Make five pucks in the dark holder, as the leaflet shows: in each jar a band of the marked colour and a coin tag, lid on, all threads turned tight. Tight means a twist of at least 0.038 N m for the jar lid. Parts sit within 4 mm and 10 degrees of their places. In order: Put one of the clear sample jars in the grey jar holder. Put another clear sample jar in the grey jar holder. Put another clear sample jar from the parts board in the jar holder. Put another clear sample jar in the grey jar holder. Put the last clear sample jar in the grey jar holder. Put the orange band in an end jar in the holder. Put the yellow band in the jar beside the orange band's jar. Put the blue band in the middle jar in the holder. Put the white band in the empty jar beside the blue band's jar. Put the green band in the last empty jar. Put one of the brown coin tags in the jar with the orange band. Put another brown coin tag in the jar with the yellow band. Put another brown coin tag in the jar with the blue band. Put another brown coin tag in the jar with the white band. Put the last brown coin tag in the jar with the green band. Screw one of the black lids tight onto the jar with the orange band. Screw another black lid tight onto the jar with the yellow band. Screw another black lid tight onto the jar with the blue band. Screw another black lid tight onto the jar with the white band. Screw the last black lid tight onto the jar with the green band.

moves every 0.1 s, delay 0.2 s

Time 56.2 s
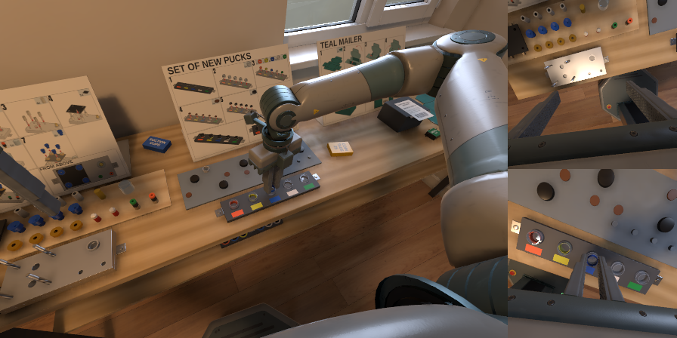C550 R509632338500600500579500561020e592547349 L402578283500600500595500531128e337532233

R501502499
hold
R500501499500500500510
R500500499500500500508
hold
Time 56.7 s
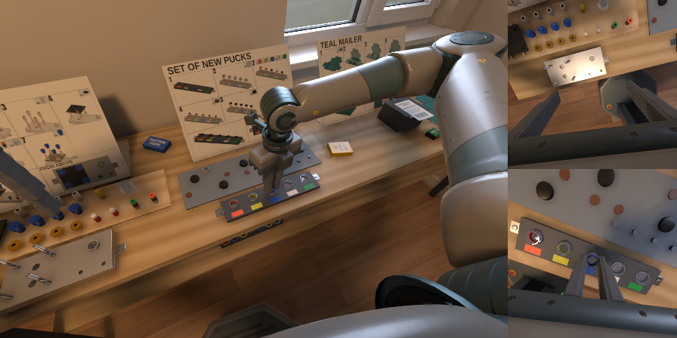C550 R509632338500600500579500561020e592548349 L402578283500600500595500531128e337532233

hold
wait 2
R497491501
R492484503
R477483510
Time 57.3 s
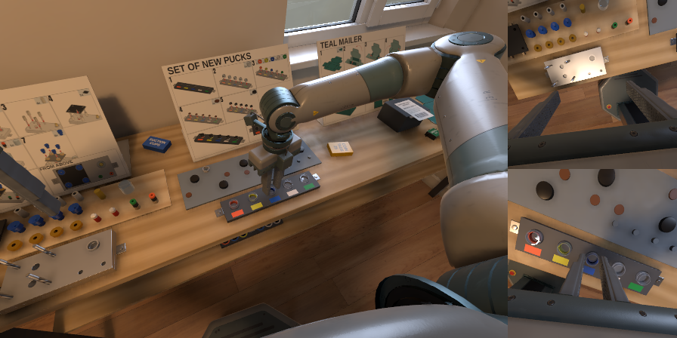C550 R509633338500600500579500561028e592548349 L402578283500600500595500531128e337532233

R461488517500500500503
R447493522
R441497525e441499515
R439498525e439498512
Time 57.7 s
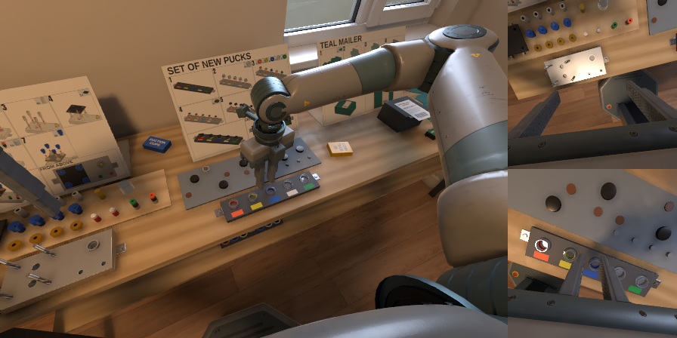C550 R502628341500600500579500561032e585545351 L402578283500600500595500531128e337532233

R438499526
R438499526
R439499526
R444503524
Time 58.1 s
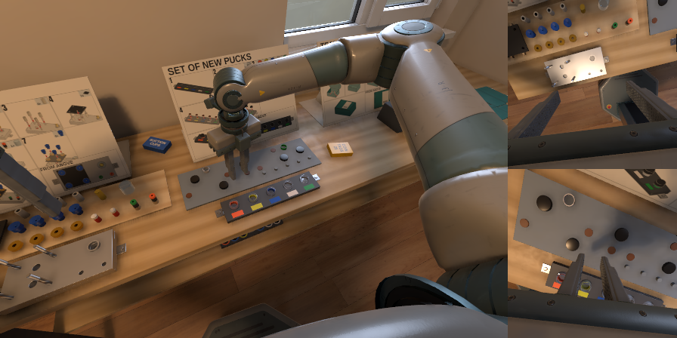C550 R485628348501600499579500561031e565545355 L402579283500600500595500531128e337533233

R452509520
R467514514
R482516509
R493512504
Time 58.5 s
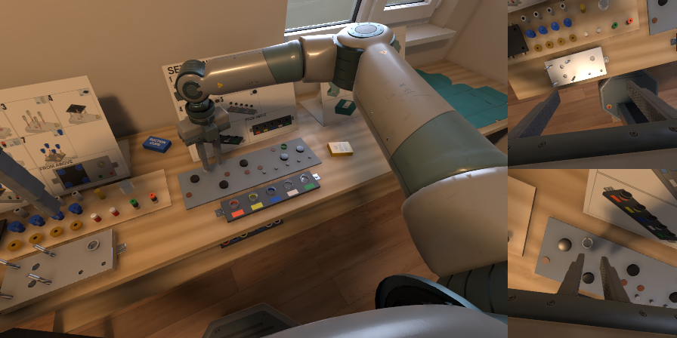C550 R464628356501600499579500561031e546547355 L402578282500600500595500531128e337532233

hold
hold
R501500500
R501500500501500500500
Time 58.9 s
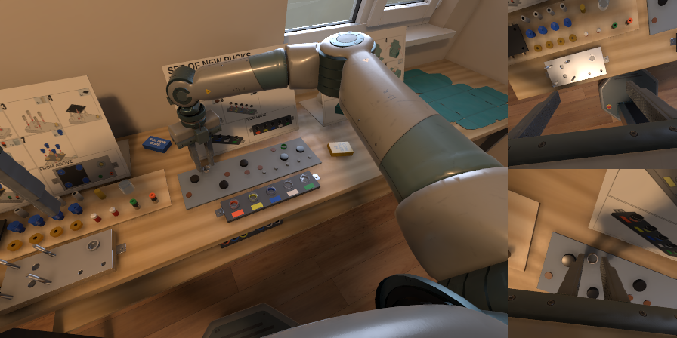C550 R457633359500600499579500561031e541550355 L402578282500600500595500531128e337532233

hold
hold
R502502499
R502505499
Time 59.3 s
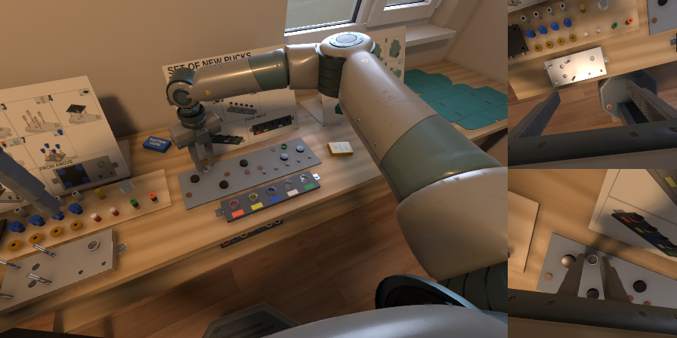C550 R457633359500600500579500561031e541550355 L402578282500600500595500531128e337532233

R502507500
R501506500
R501504499
hold
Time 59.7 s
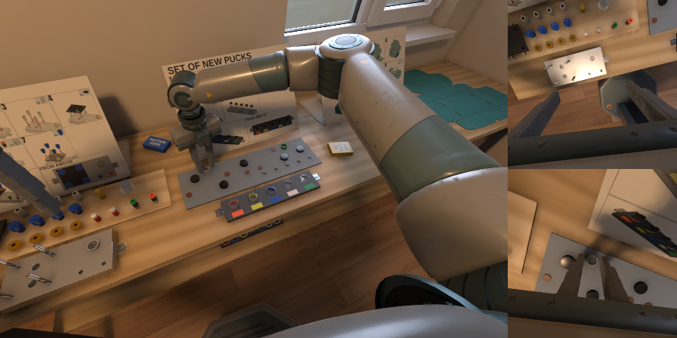C550 R457635359500600500579500561031e541551355 L402578282500600500595500531128e337532233

R501500499
hold
R501499500500500500481
hold
hold
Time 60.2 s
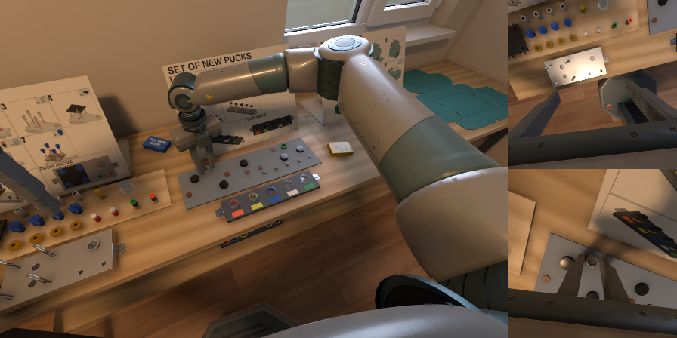C550 R457636359500600500579500561031e541552355 L402578282500600500595500531128e337532233

hold
R501499499500500501491
hold
hold
R501499499500500500500
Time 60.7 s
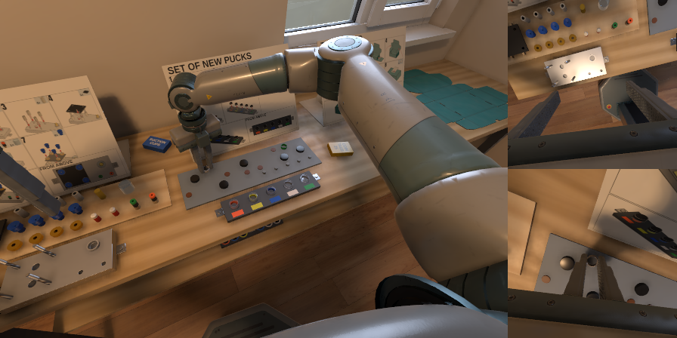C550 R457636359500600500579500561020e541552355 L402578282500600500595500531128e337532233

hold
hold
R502490500
R506480499
R519472495
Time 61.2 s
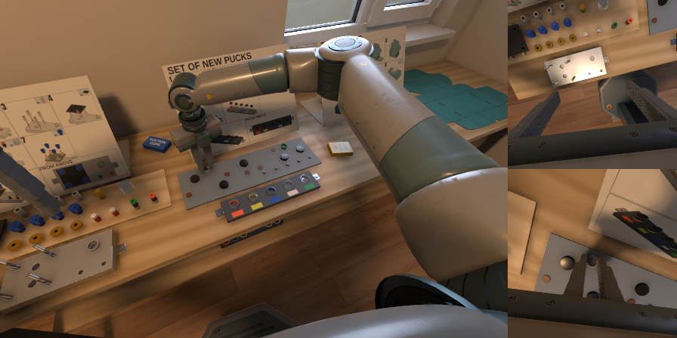C550 R457636359500600500579500561020e541552355 L402578282500600500595500531128e337532233

R535472490
R550479486e548483500
R561488484
R566495483
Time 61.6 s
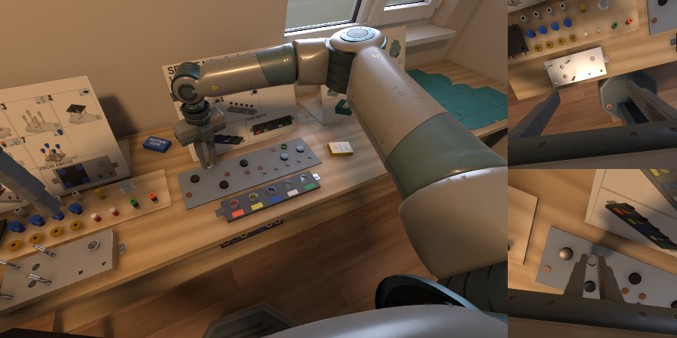C550 R463629358500600501579500561020e547547355 L402578282500600500595500531128e338532233

R568499482
R568500481
R568500481
R569500481e563500482
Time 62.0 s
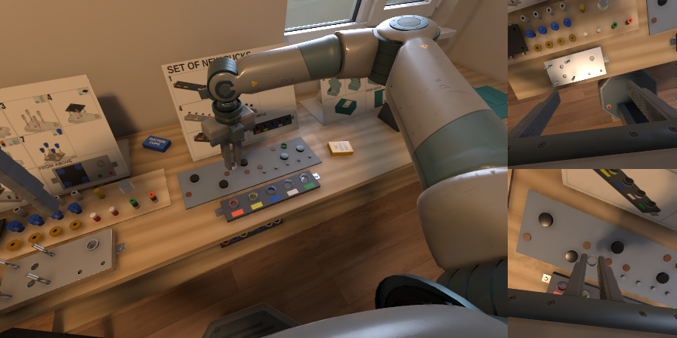C550 R483625353499600501579500561020e568544354 L402578282500600500595500531128e337532233

R568500482e564498478
R563501483
R555504485
R539509489
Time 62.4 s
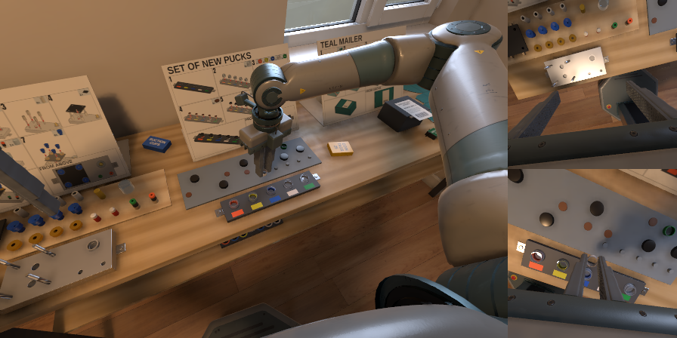C550 R503626348499600501579500561020e590544349 L402578283500600500595500531128e337532233

R524512493
R511510496
R505506498
hold
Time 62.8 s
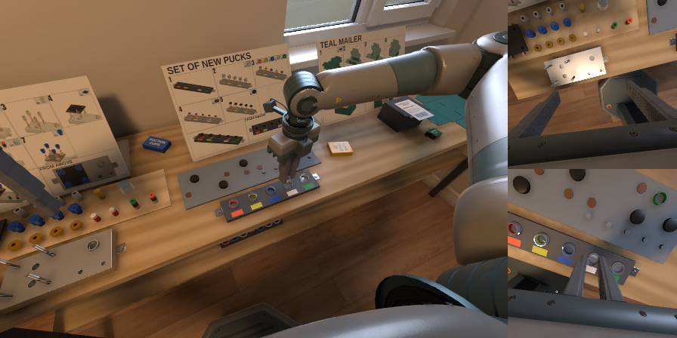C550 R521628344499600500579500561020e605546343 L402578283500600500595500531128e337532233

R501500499
hold
hold
R500500500
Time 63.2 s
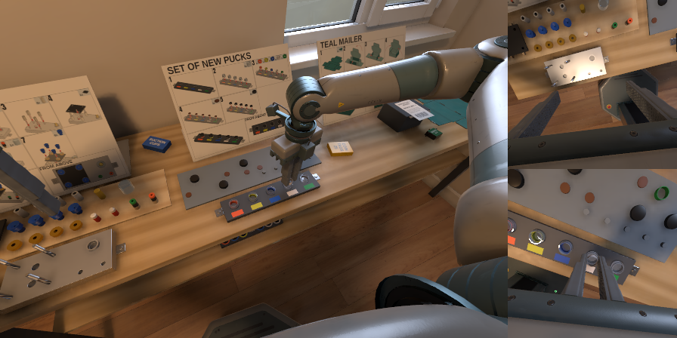C550 R522630344500600500579500561020e606547342 L402578283500600500595500531128e337532233

R500502500
R500504499
R500504499
hold
hold
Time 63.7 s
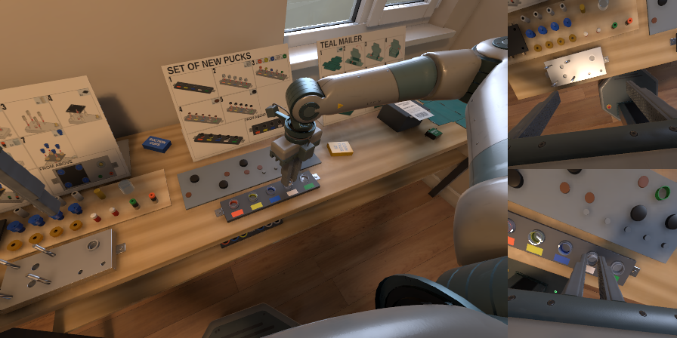C550 R522631344500600500579500561020e606547342 L402578283500600500595500531128e337532233

hold
R501501499
R501502499
R501502499
R500501499500500500510
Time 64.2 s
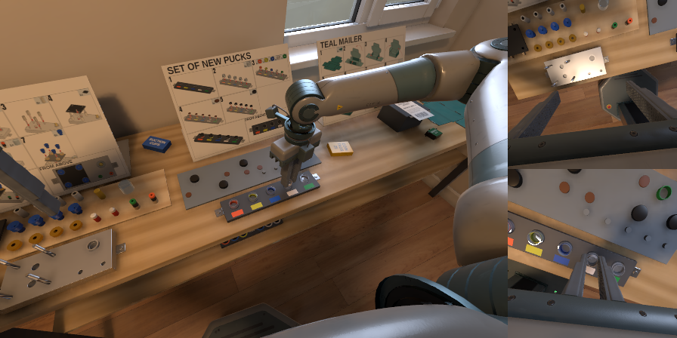C550 R522631344500600500579500561020e606548342 L402578283500600500595500531128e337532233

R500500499500500500508
hold
hold
hold
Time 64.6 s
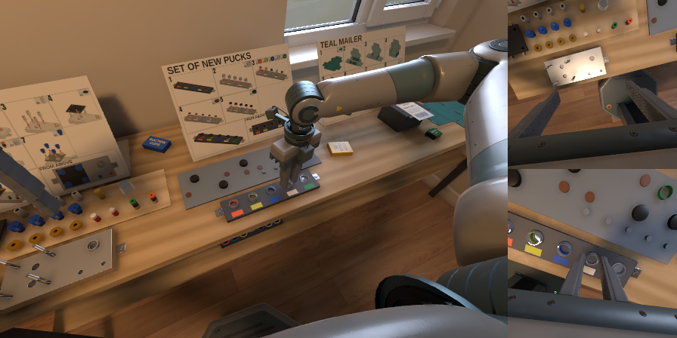C550 R522632344500600500579500561028e605548342 L402578283500600500595500531128e337532233

hold
R501491503
R501484509
R501483525500501500500
R501488541500502500503
R501494555e493496504
R502497562500502500500e489497506
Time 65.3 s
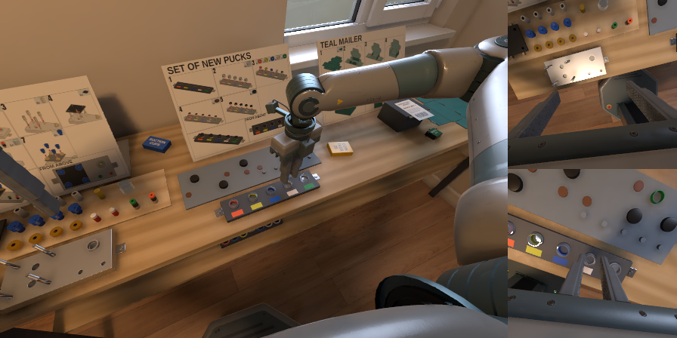C550 R522629346500600500579500561028e606547342 L402578283500600500595500531128e337532233

R502498565
R502499564501502500500
R502504559
R502509550502502500500
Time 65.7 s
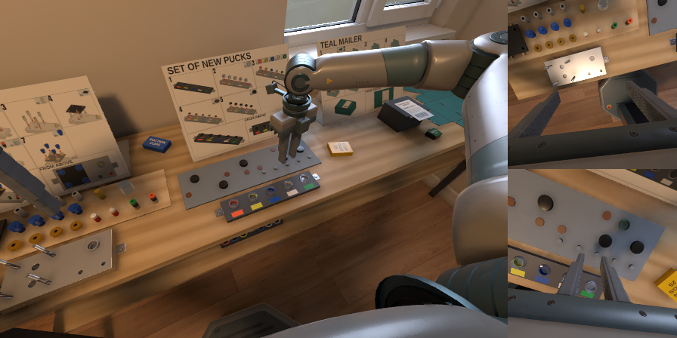C550 R522627367500600499580501559031e603546344 L402578283500600500595500531128e337532233

R501514535
R501515520
R501512508
R501506503
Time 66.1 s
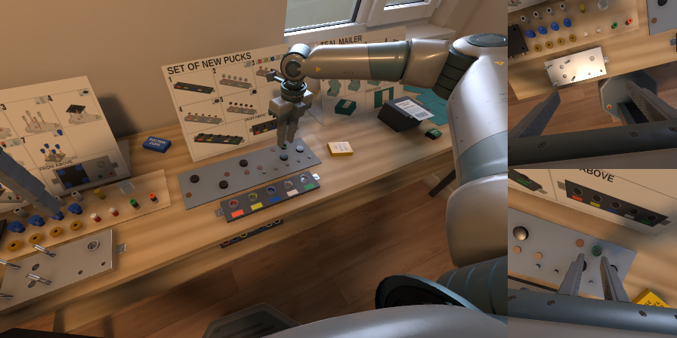C550 R522629383500600499582501558031e597548346 L402578283500600500595500531128e337532233

hold
hold
hold
R500499499
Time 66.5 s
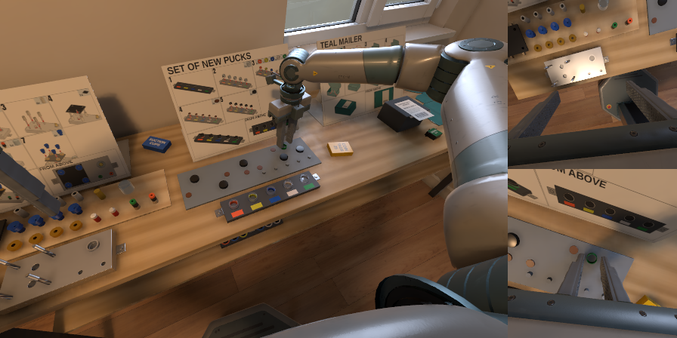C550 R522633387500600500582500558031e596550347 L402578282500600500595500531128e337532233

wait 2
R500499499
hold
R500499499
hold
R500499499
hold
R500501499
R500504499
R500506499
R500507499
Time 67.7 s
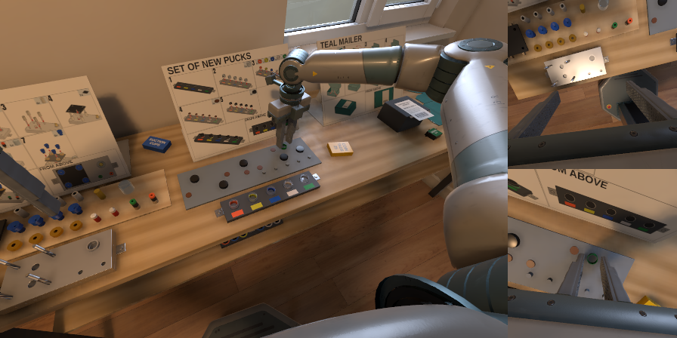C550 R522633387500600500582500558031e596550347 L402578283500600500595500531128e337532233

R500505499
hold
hold
hold
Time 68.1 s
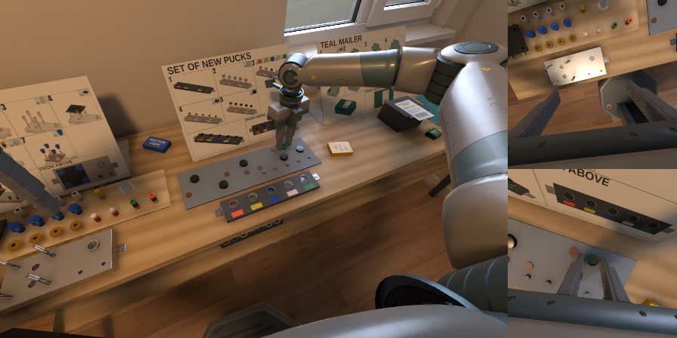C550 R522636387500600500582500558031e596551347 L402578283500600500595500531128e337532233

R501499499500500500481
hold
hold
hold
hold
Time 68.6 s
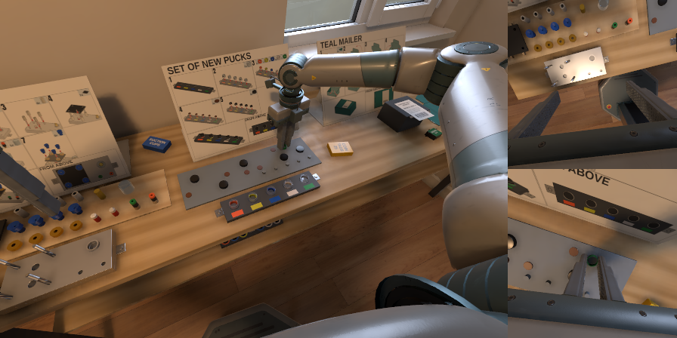C550 R522636387500600500582500558021e596551347 L402578283500600500595500531128e337532233

R500499500500500500491
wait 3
R501491498
R502482495e501488499
R506473484
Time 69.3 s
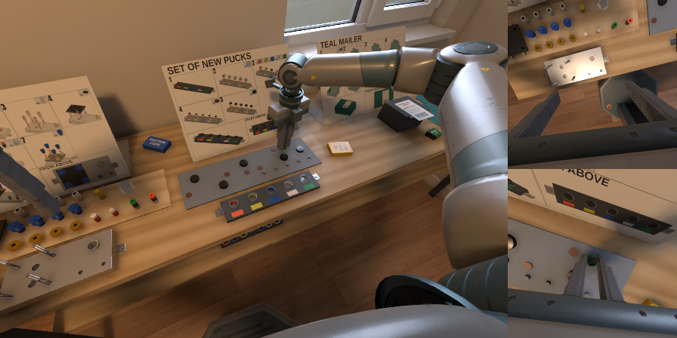C550 R522636387500600500582500558020e596551347 L402578283500600500595500531128e337532233

R510471470
R515478455
R519487445
R521496439
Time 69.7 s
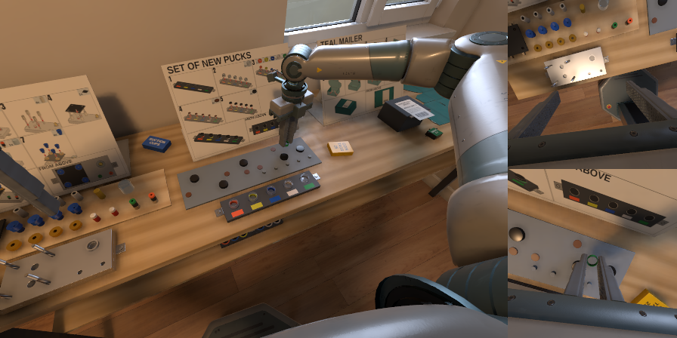C550 R524628383500600501582500557020e599546345 L402578282500600500595500531128e337532232

R521499438
R519501442e528502482
R517504450e521500485
R512509464e514502490
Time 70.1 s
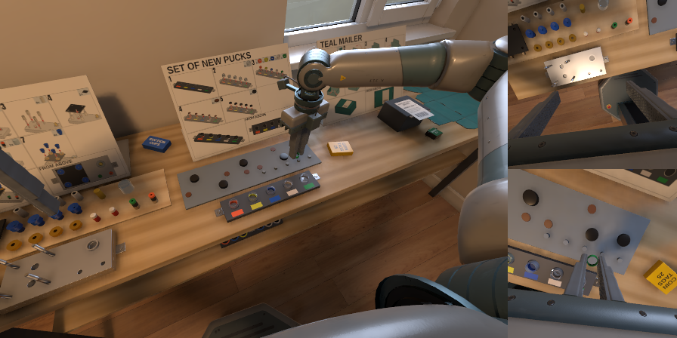C550 R530625364500600501582499558020e611545339 L402578283500600500595500531128e337532233

R508513477e507506495
R504510489
hold
R500501498
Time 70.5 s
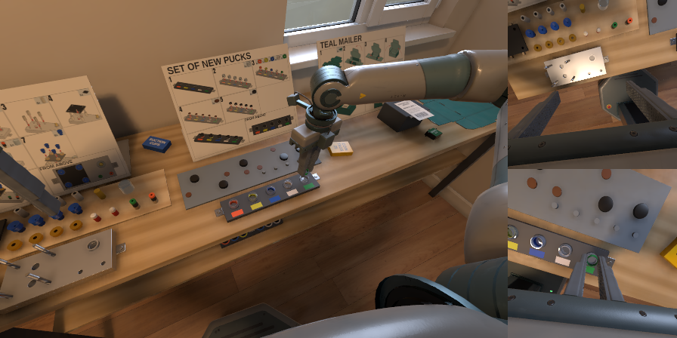C550 R535628351500600501582500558020e617546335 L402578283500600500595500531128e337532233

hold
hold
hold
R500501499
R500502499
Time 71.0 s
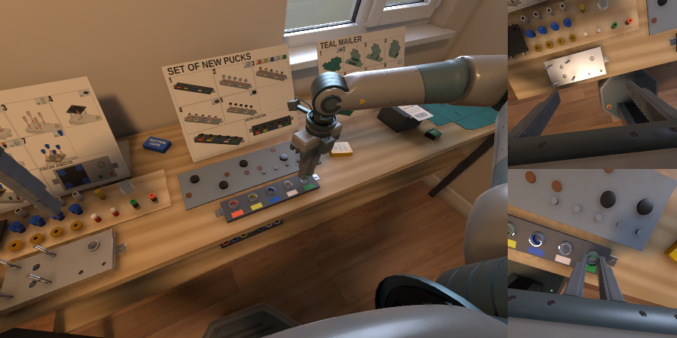C550 R535630349500600500582500558020e618548335 L402579283500600500595500531128e337532233

R500503499
R500504499
hold
hold
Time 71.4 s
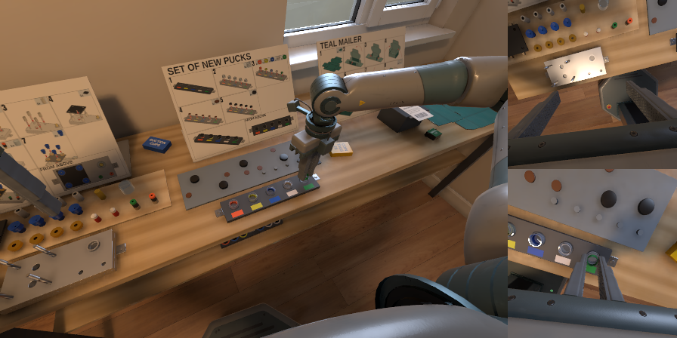C550 R535631349500600500582500558020e617548335 L402579283500600500595500531128e337532233

hold
R501498500
R501497500
hold
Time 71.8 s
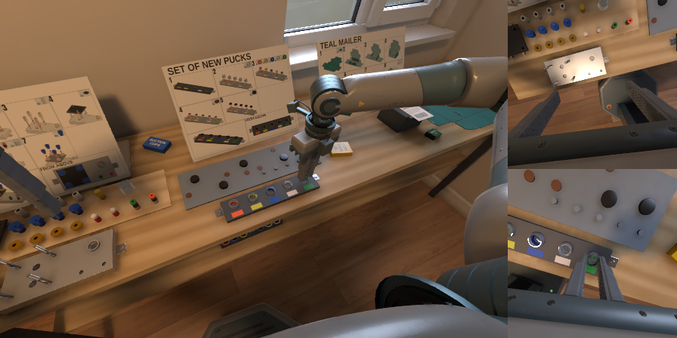C550 R535632349500600500582500558020e617548335 L402579283500600500595500531128e337532233

hold
R500500499
R500502499
hold
hold
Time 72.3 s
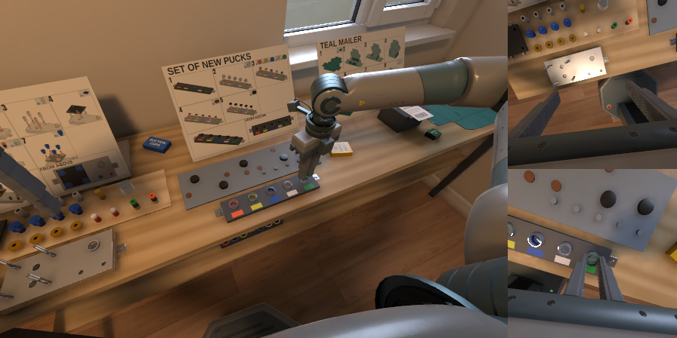C550 R535631350500600500582500558020e617548335 L402579283500600500595500531128e337532233

hold
hold
R501501499
R501502499
hold
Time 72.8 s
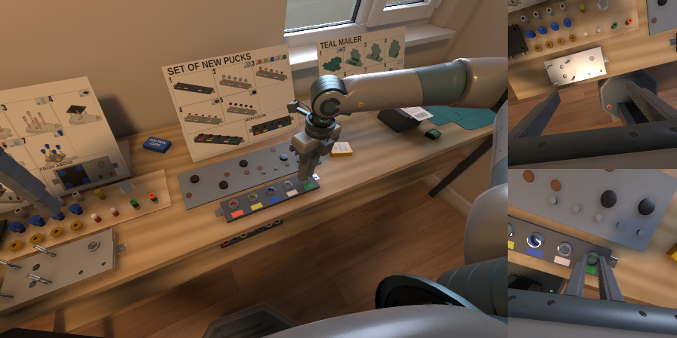C550 R535632350500600500582500558020e617549335 L402579283500600500595500531128e337532233

R500501500500500500510
R500500499500500500508
hold
hold
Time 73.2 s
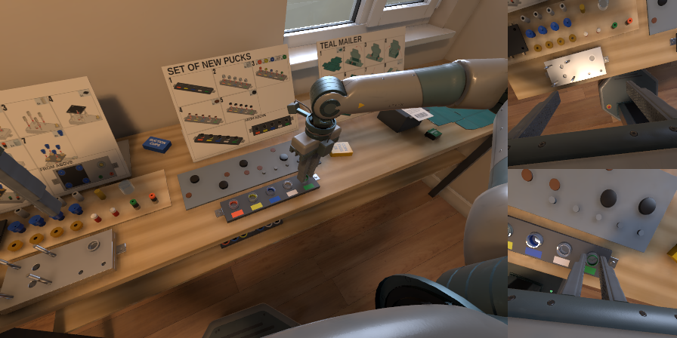C550 R535633350500600500582500558030e617549335 L402579283500600500595500531128e337532233

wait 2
R497492500
R492485501
R478484502
R463487503
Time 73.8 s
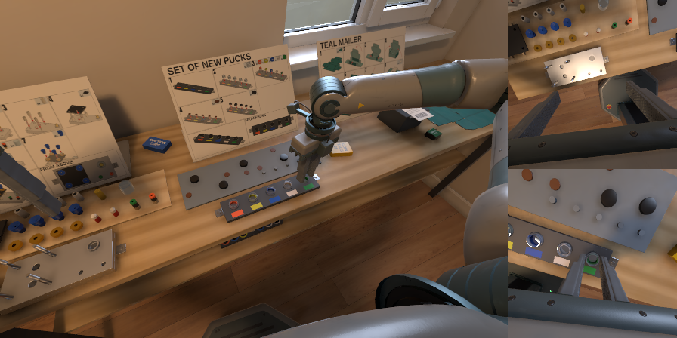C550 R535632349500600500582500558028e617549335 L402579283500600500595500531128e337532233

R449493504e452494530
R442497505e442495532
R438498506e440496530
R438499506e437499527
